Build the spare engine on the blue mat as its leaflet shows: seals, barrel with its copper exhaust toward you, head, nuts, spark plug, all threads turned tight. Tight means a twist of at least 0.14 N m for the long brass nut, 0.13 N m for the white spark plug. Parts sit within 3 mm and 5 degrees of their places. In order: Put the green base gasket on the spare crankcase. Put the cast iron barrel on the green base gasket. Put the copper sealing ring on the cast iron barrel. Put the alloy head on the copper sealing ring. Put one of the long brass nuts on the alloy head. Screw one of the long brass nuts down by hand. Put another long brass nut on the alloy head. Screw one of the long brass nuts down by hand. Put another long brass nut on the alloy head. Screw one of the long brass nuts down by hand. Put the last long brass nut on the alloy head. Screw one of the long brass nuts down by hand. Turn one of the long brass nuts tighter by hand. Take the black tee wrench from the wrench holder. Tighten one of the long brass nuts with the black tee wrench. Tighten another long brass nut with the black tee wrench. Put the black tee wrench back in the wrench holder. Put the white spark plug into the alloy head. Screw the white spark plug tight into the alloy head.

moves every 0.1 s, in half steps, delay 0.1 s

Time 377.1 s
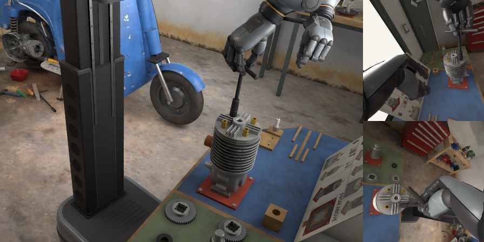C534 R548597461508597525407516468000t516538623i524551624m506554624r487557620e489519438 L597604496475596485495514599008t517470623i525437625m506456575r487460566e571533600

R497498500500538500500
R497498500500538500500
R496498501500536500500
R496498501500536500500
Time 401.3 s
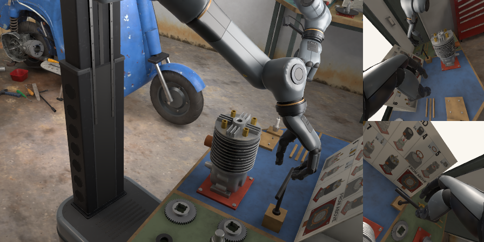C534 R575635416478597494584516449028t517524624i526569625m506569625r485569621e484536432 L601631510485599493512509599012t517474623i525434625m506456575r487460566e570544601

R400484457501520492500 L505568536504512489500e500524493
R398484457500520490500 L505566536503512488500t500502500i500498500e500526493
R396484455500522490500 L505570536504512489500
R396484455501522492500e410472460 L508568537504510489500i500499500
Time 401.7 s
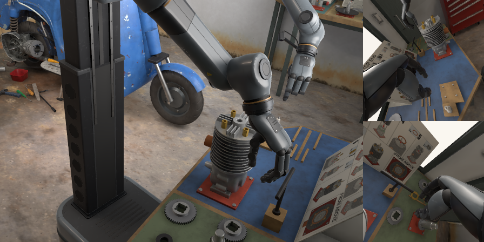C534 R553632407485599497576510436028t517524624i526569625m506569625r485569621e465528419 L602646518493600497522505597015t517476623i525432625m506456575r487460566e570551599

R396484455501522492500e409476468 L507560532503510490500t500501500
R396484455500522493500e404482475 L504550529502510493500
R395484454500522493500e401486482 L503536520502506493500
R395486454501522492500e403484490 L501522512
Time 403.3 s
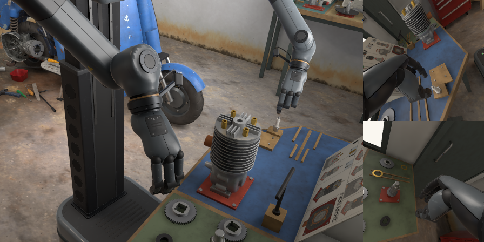C534 R503624386500600501548501412028t517524624i526569625m506569625r485569621e419522415 L604662526500600500530500595017t517477623i526431625m506456575r487460566e568558598

L501534502
L504544502500498500500
L501550502
L498550501
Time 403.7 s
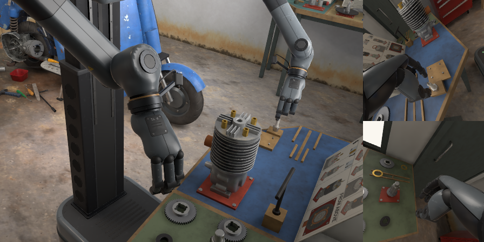C534 R503624386500600501548501412028t517524624i526569625m506569625r485569621e419522415 L605671527500600500529500596017t517477623i526431625m506456575r487460566e567565594

L500546500
L499538498
L500528500t501496499i500504499m500500499
L500518500t500499500i500501500m500500501
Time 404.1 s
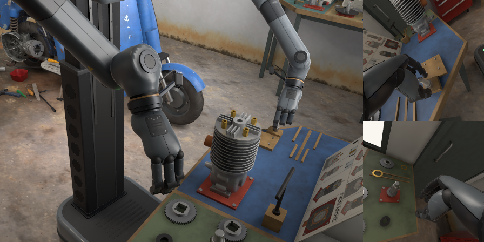C534 R503624386500600501548501412028t517524624i526569625m506569625r485569621e419522415 L605679527500600500529500596015t517476623i525432625m506456575r487460566e565571589

L500508500t501496500i500503500m500500499
Lt500493499i499507499m500500497r500500497
Lt500501500i500499500m500500501r500500501
Lt500501501i500500501m500500501r500500501
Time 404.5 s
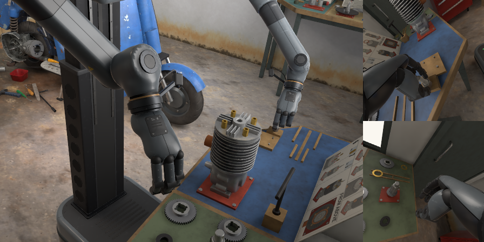C534 R503624386500600501548501412028t517524624i526569625m506569625r485569621e419522415 L605680527500600500529500596009t517471623i525436624m506456573r487460565e565572588

Lt500500501i500501500
Lt500493499i499508498m500500498r500500498
Lt500498500i500502500m500500501r500500501
Li500499501m500500501r500500501
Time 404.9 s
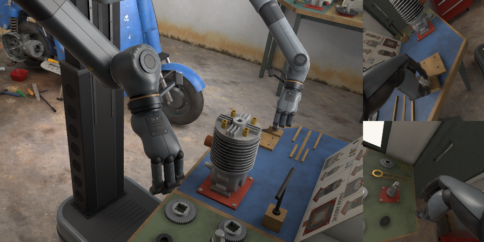C534 R503624386500600501548501412028t517524624i526569625m506569625r485569621e419522415 L605680527500600500529500596008t517471623i525437624m506456574r487460566e565572589

Lt501495499i500503499m500500501r500499500
Lt501490497i499509497m500500497r500500497
Lt501487497i499511496
Lt501489497m500500497r500500497
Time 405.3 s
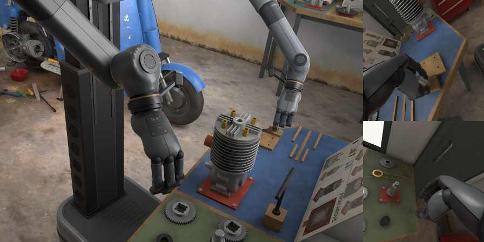C534 R503624386500600501548501412028t517524624i526569625m506569625r485569621e419522415 L605680527500600500529500596006t516469623i525438624m506456573r487460564e565572589

Lt502489497i499511496m500500497r500500497
Lm500500497r500500497
Lm500500497r500500497
Lm500500497r500500497
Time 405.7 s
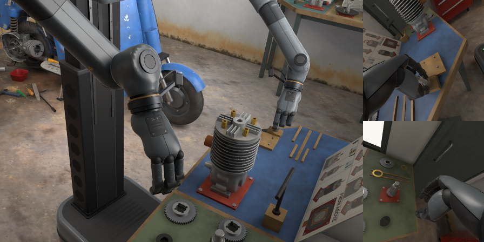C534 R503624386500600501548501412028t517524624i526569625m506569625r485569621e419522415 L605680527500600500529500596005t516469623i525438624m506456569r487460561e565572589

hold
Lt503489497m500500497r500499498e494508505
Le483522510
L499500498e474530512
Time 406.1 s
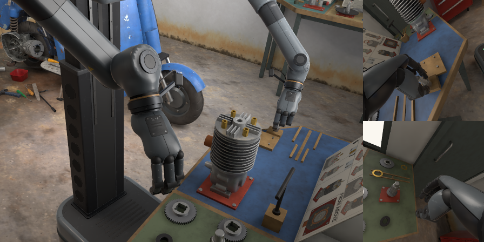C534 R503624386500600501548501412028t517524624i526569625m506569625r485569621e419522415 L605680526500600500529500596005t516469623i525438624m506456566r487459558e563574590

Lm500499498r500499499e470534510
Le468536507
L500498500e468536504
L502498499e467536500
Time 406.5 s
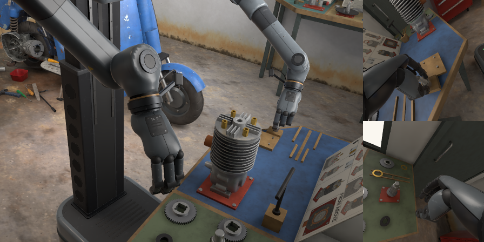C534 R503624386500600501548501412028t517524624i526569625m506569625r485569621e419522415 L604680526500600500529500596006t516469623i525438624m506455564r487458557e556582591

Le465538494
Le464538489
Le465536484
Le474526485
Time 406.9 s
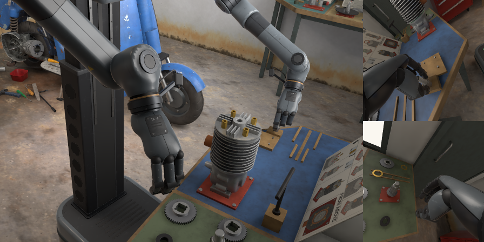C534 R503624386500600501548501412028t517524624i526569625m506569625r485569621e419522415 L605680527500600500529500596006t516469623i525438624m506455564r487458557e549590589

hold
hold
R500500500
hold
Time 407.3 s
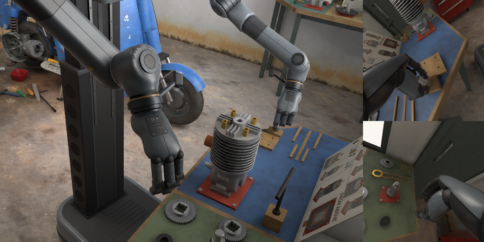C534 R503624386500600501548501412028t517524624i526569625m506569625r485569621e419522415 L604681527500600500529500596006t516469623i525438624m506455564r487458557e547592588

hold
L500490500
L501478502499498498500
L501458502499494498500
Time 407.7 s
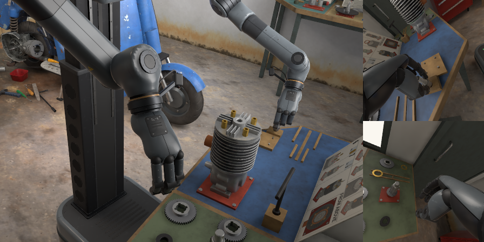C534 R503624385500600501548501412028t517524624i526569625m506569625r485569621e419522415 L605678527500600500529500596006t516469623i525438624m506455564r487458557e547592590

L500436500500486500500
L495428496500478500500
L489430488500474500500
L477438470500472500500
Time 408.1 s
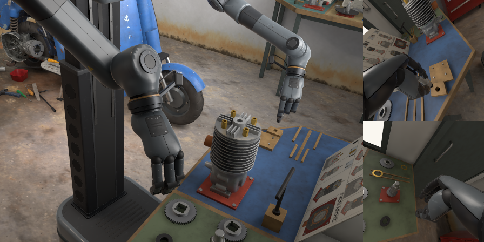C534 R503624386500600501548501412028t517524624i526569625m506569625r485569621e419522415 L604663525501600500514500599006t516469623i525438624m506455564r487458557e543590600

L466446451498470501500
L456448438498466501500e463520508
L452448433500464500500e461526494
L450446430500464500500e464530485
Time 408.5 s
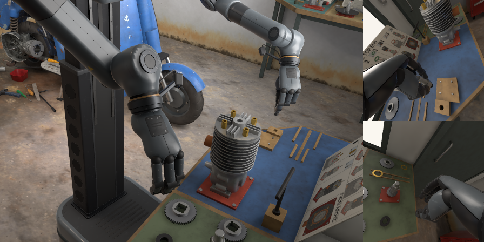C534 R503624385500600501548501412028t517524624i526569625m506569625r485569621e419522415 L595652513501600500489500599006t516469623i525438624m506455564r487458557e536593603

L446444428500464500500e464534472
L447446430500464500500
L449446428500464500500
L452446429500464500500
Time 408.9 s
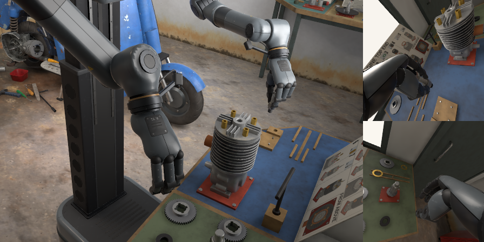C534 R503624386500600501548501412028t517524624i526569625m506569625r485569621e419522415 L583640497500600500463500593006t516469623i525438624m506455564r487458557e528600595

L452444429500464500500t504488497r500499499
L450444430500464500500
L450446430500464500500
L449446428500464500500
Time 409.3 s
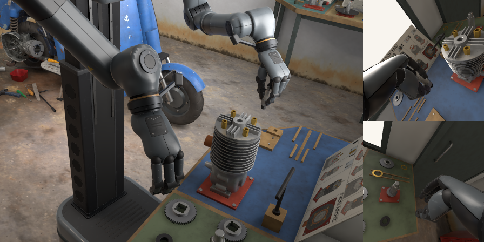C534 R503624386500600501548501412028t517524624i526569625m506569625r485569621e419522415 L572628481500600499438501579006t517469623i525438624m506455564r486457556e523606579

L449446428502464499500e504502419
L447444430502464499500e535488426
L451446432500466500500e553476428
L457456440500468500500e552472429
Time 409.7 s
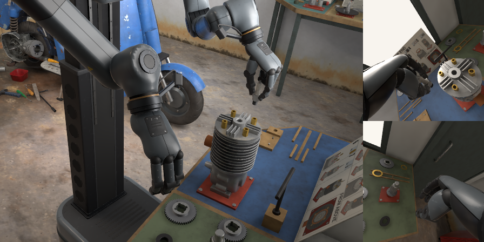C534 R503624385500600501548501412028t517524624i526569625m506569625r485569621e419522415 L561616465501600500419501559006t517469623i525438624m506455564r486457556e528604562

L460466447500470500500e541470432
L469486458500472500500e528474444
L475506466500472500500e516480455
L484524479500476503500e511486472
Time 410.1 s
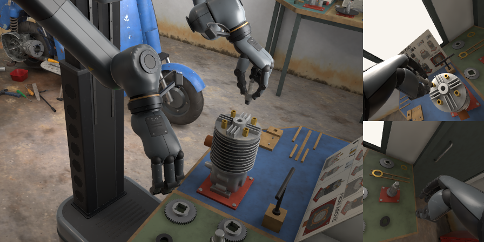C534 R503624385500600501548501412028t517524624i526569625m506569625r485569621e419522415 L554613455501600500408501539006t517469623i525438624m506455564r486457556e535598549

L493532490500480503500e505494486
L498532497500484500500
L499524498500490500500
L500514500
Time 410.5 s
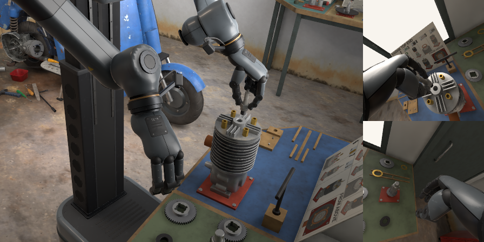C534 R503624386500600501548501412028t517524624i526569625m506569625r485569621e419522415 L553619454500600500404500527006t517469623i525438624m506455564r486457556e534598547

hold
hold
hold
L498502501
L496506501498500501500
